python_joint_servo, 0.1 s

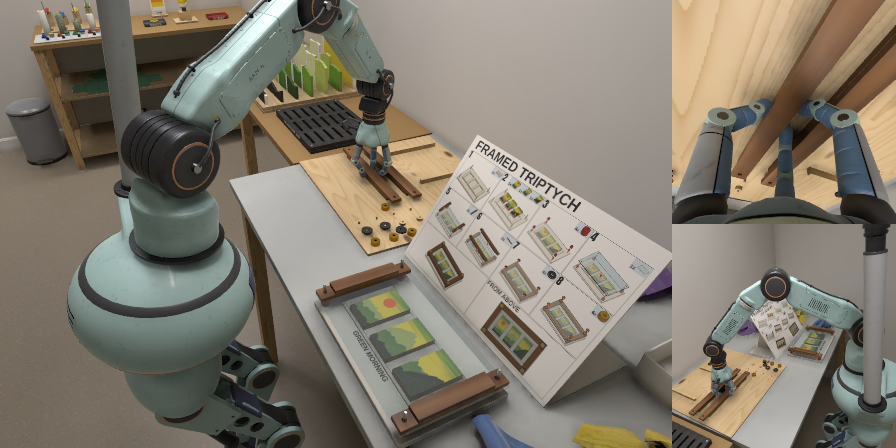R joints -26 47 83 -5 43 32, 502 258 826, 0 0 -100, 100 -4 0, 32, tips 0 -24 148, 19 14 148, -20 14 147. Torso joints 275. Base. Camera -69 -740 1478, 34 73 -59, 91 -42 -1
arm.servo_j([-0.454, 0.827, 1.450, -0.087, 0.744, 0.555])
arm.gripper.move(0.032)
arm.move_thumb(0.000, -0.024, 0.148)
arm.move_index(0.019, 0.014, 0.148)
arm.move_middle(-0.020, 0.014, 0.147)
torso.move(0.275)
base.move(0.000, 0.000, 0.000)

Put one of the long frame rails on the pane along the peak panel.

arm.servo_j([-0.451, 0.775, 1.491, -0.087, 0.754, 0.552])
arm.gripper.move(0.017)
arm.move_thumb(0.000, -0.003, 0.138)
arm.move_index(0.012, 0.000, 0.142)
arm.move_middle(-0.013, -0.002, 0.142)
